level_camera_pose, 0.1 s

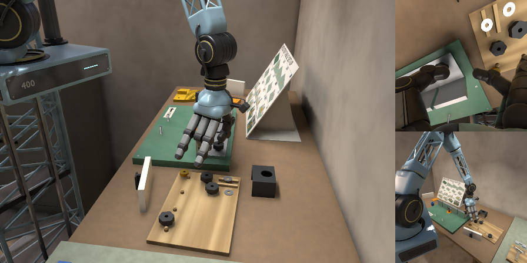R 47 438 812, 0 100 0, -61 0 -79, 42, tips 0 -33 158, 30 118 163, 0 32 160, -30 124 157. Base. Camera 518, 0 44 90, 100 1 0
R512610453500600500439500421042t500500500i500500500m500500500r500500500 B500500500

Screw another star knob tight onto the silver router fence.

R508610441500600500432500427041i500503497m500501500
